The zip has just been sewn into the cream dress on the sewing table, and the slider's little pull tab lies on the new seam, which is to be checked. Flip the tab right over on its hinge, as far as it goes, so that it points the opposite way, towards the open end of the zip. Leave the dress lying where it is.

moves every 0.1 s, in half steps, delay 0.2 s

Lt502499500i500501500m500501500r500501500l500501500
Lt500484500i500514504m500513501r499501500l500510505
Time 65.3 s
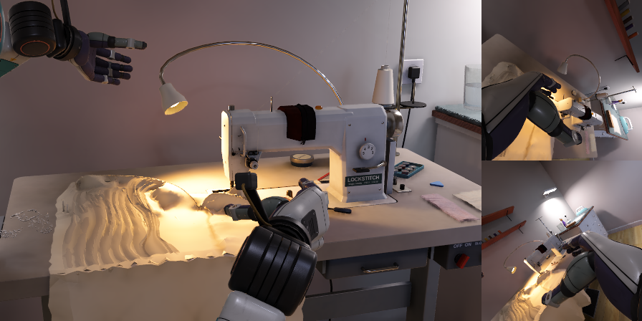C517 R512574444458517589589488545093t515490622i521603619m504605623r487605619l472601598e470630351 L449539550593516534538459417093t515510622i521397619m504395623r487394619l472398598e349564530

Lt498480502i500518504m500519501r499513503l496510505
Lt497472503i501512503m499516502r497519504l495512505
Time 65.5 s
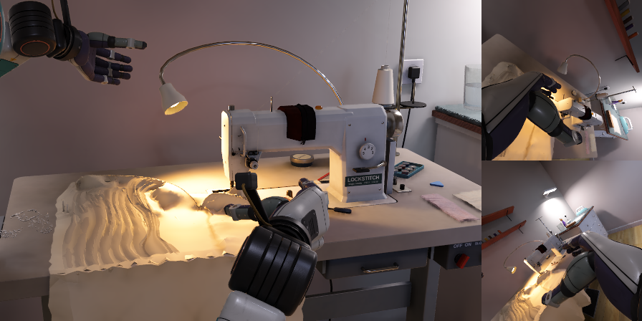C517 R512574444458517589589488545093t515490622i521603619m504605623r487605619l472601598e470630351 L449539550593516534538459417092t516506622i521400620m504398623r487395619l472401600e349564530

Lt499476501i501514502m499519499r497519503l497517505
Li500513501m500519497r499519501l498517504
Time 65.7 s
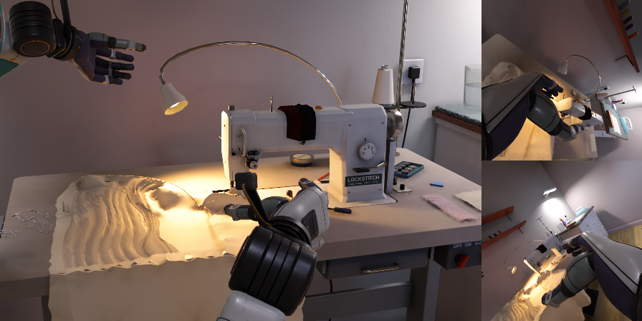C517 R512574444458517589589488545093t515490622i521603619m504605623r487605619l472601598e470630351 L449539550593516534538459417063t514490624i521412623m504412624r486406622l468409604e349564530

Lt501492499i499515500m501518496r501519499l501516502
Lt501496499i499516499m501518495r502519498l504515500
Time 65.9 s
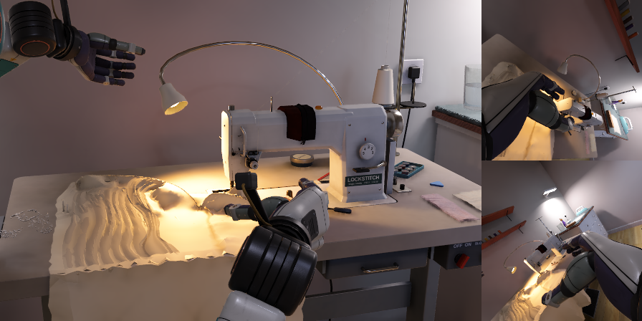C517 R512574444458517589589487545093t515490622i521603619m504605623r487605619l472601598e470630351 L449539550593516534538459417039t514476624i522420624m503424623r484417623l467421607e349564530

Lt501495498m501517493r502518497l505515499
Lm501516492r503518495l506514498
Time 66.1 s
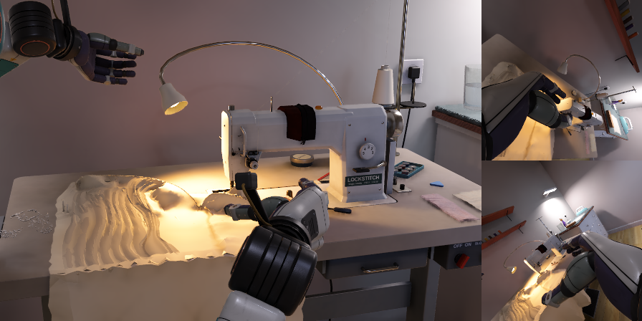C517 R512574444458517589589488545093t515490622i521603619m504605623r487605619l472601598e470630351 L449539550593516534538459417026t514473624i521430624m504434621r485430622l468430607e349564530

Lm501515491r503517494l506514497
Lm500514490r502517492l506514495
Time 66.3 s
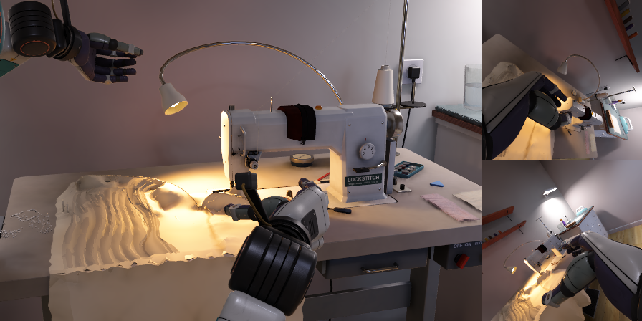C517 R512574444458517589589488545093t515490622i521603619m504605623r487605619l472601598e470630351 L449539550593516534538459417014t515470622i521436623m505446616r487442620l472440607e349564530

Lm500513489r502516491l505513494
Lm499512488r502515490l505513493
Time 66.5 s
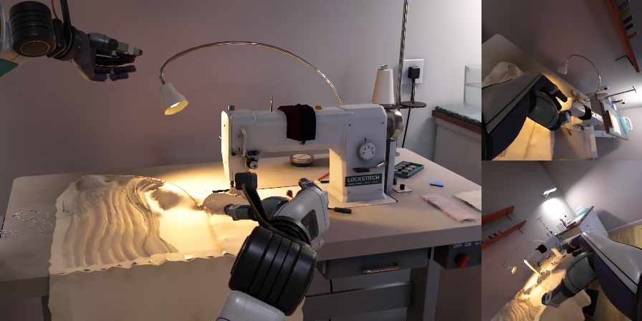C517 R512574444458517589589488545093t515490622i521603619m504605623r487605619l472601598e470630351 L449539550593516534538459417009t515469622i521436623m505455610r489452616l476448604e349564530

Lm501511487r502513490l505512492
L506504498496502498500m501509487r501509491l504510492
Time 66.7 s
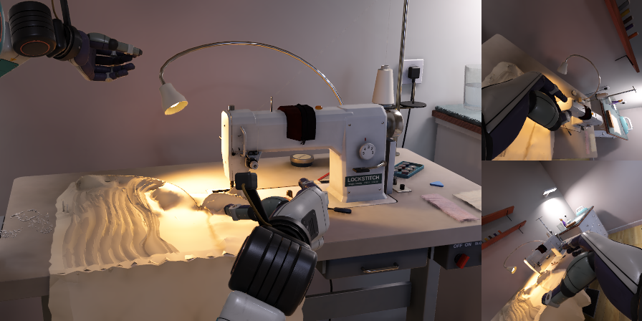C517 R512574444458517589589488545093t515490622i521603619m504605623r487605619l472601598e470630351 L449539550593516534538459417005t515469622i521436623m505463602r490462610l478457600e349564530

L515512493490506495500m501505489r501505493l503506494
L524518488485508492500m500503491r500503495l503504495
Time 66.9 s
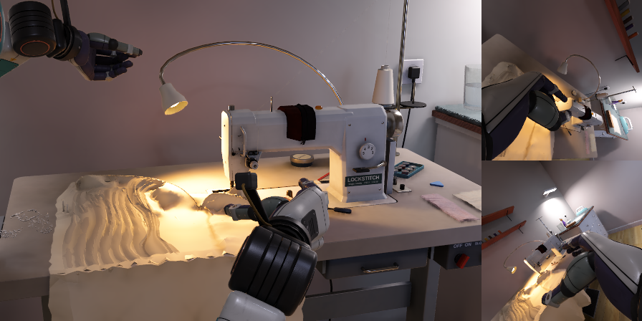C517 R512574444458517589589487545093t515490622i521603619m504605623r487605619l472601598e470630351 L450540550593516533537458417002t515469622i521436623m505469595r491470603l480464595e349564530

L531526484478512490500m500502492r500502495l503503495
L537532479470514486500m500501493r500502495l503502495
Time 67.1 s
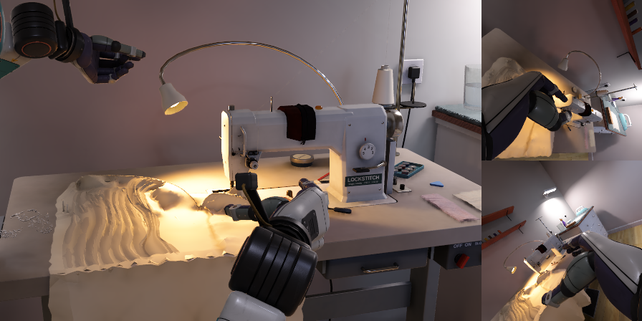C517 R512574444458517589589488545093t515490622i521603619m504605623r487605619l472601598e470630351 L453542549594515530533453418002t515470622i521436623m506471589r491472600l481467592e349564530

L543538474462514483500m500500495r500501495l503502496e507506502
L548542467453516482500r500501495l503501495e510506502
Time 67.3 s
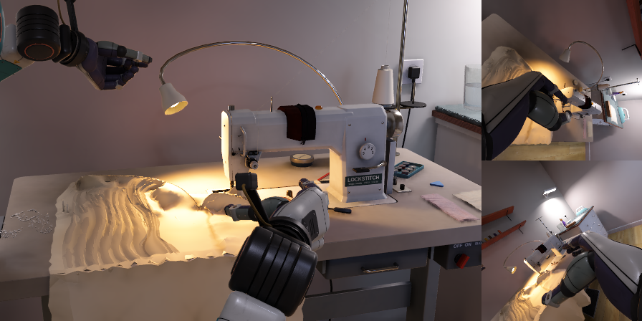C517 R512574444458517589589488545093t515490622i521603619m504605623r487605619l472601598e470630351 L457545546596513523526442423001t515470622i521436623m506472585r491473596l481469589e349564530

R500498500 L551544462445516478500r500501495l503501495e507504502
L549544456438514476500m500500499r500501494l503501495e504504502
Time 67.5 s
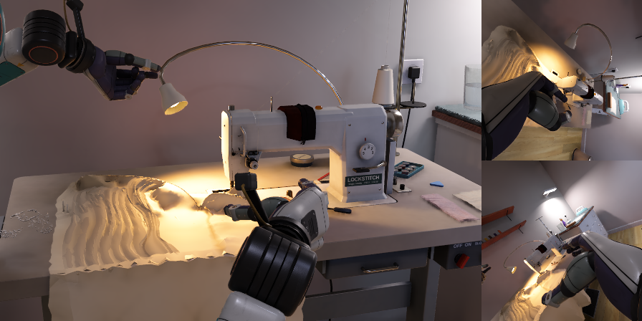C517 R512574444458517589589488545093t515490622i521603619m504605623r487605619l472601598e470631351 L463550543598510516518428433001t515469622i521436623m506471582r491474593l481470587e350564530

L548548454428510477500r500501494l503501495e507506502
L547544453420506476500r500501494l503501495e507506502
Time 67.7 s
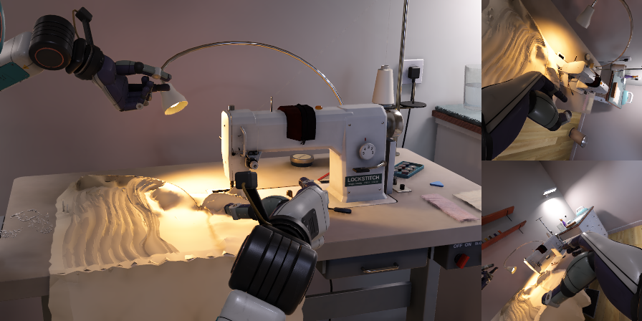C517 R512574444458517589589487545093t515490622i521603619m504605623r487605619l472601598e470630351 L468555538600504509508413451000t515469622i521436623m505471582r492475590l481470584e351564531

L542536451413502477500r500500494l503501495e505508503
L542534457405498478500r500500495l503501495e510504502
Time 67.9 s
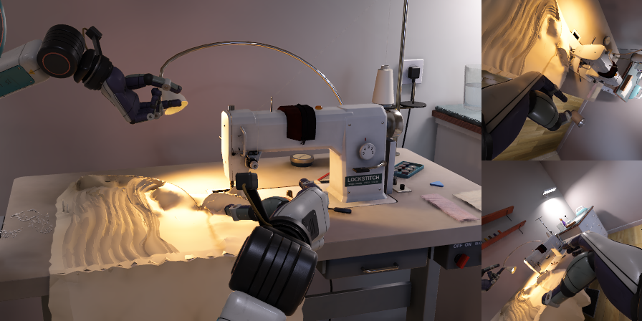C517 R512574444458517589589488545093t515490622i521603619m504605623r487605619l472601598e470630351 L473559532600497507498402479000t515469622i521436623m506471581r492475586l482471581e352564531

L538526465399492480500r500500495l502500495e507502502
L532520473396488483500r500499495l502500495e510504502
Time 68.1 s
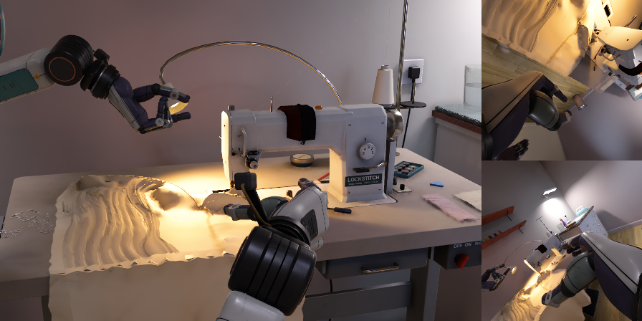C517 R512574444458517589589488545093t515490622i521603619m504605623r487605619l472601598e470630351 L478563528599492510490401514000t515469622i521436623m506471581r492475582l482472578e352565531

L530520485395482484500r499499495l502500495e504500502
L526514499393476485500r499499495l502500495e501498502
